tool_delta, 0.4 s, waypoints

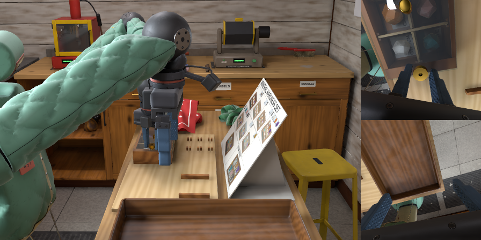R -26 314 734, 0 100 0, -10 0 -100, 110. L -102 548 1291, 0 100 0, 89 0 -45, 31. Camera 628, 0 34 94, 100 1 0

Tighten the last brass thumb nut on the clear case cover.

R500500499500500500500 L500500499500500479485
